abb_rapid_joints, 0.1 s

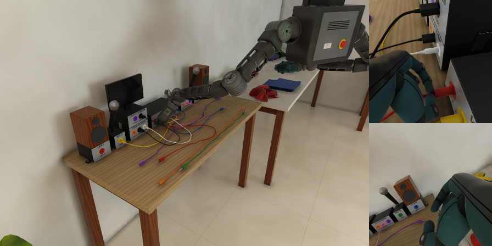R joints -33 46 -12 134 67 -15 27, 344 -99 248, 8 89 -44, 99 -2 15, 9, tips 18 30 106, 18 64 108, 7 43 75, -10 40 66. L joints -9 46 12 64 14 -57 125, 360 774 30, 49 12 -86, 57 -80 21, 0, tips 18 -36 106, 21 -54 108, 7 -45 63, -10 -43 56. Torso joints 491. Base. Camera -919 1194 726, 81 -37 -46, -42 -91 -1
T_ROB_R: MoveAbsJ [-32.6,46.3,-12.3,134.1,66.8,-14.5,26.7], vmax, fine, tool0;
T_ROB_R: g_MoveTo 8.6;
T_ROB_R: Set_thumb [17.8,29.8,106.1];
T_ROB_R: Set_index [17.6,63.8,107.7];
T_ROB_R: Set_middle [6.6,43.0,74.5];
T_ROB_R: Set_ring [-10.0,40.2,66.1];
T_ROB_L: MoveAbsJ [-8.9,45.5,12.3,64.0,13.7,-56.7,125.4], vmax, fine, tool0;
T_ROB_L: g_MoveTo 0.0;
T_ROB_L: Set_thumb [17.8,-36.3,106.2];
T_ROB_L: Set_index [21.1,-53.6,107.8];
T_ROB_L: Set_middle [6.7,-44.5,63.3];
T_ROB_L: Set_ring [-9.9,-42.8,56.0];
Set_torso [490.9];
Set_base [0.0,0.0,0.0];

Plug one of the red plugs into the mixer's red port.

T_ROB_R: MoveAbsJ [-32.6,46.1,-12.2,134.1,66.7,-14.7,26.8], vmax, fine, tool0;
T_ROB_R: g_MoveTo 9.0;
T_ROB_R: Set_thumb [17.9,29.9,106.1];
T_ROB_R: Set_index [17.0,64.0,107.7];
T_ROB_R: Set_middle [6.6,43.1,74.7];
T_ROB_R: Set_ring [-10.1,40.2,66.2];
T_ROB_L: MoveAbsJ [-8.4,45.5,11.9,63.6,13.7,-56.6,125.2], vmax, fine, tool0;
T_ROB_L: Set_thumb [17.8,-38.3,104.2];
T_ROB_L: Set_index [20.1,-51.6,105.8];
T_ROB_L: Set_middle [6.7,-43.5,67.3];
T_ROB_L: Set_ring [-9.9,-41.8,60.0];
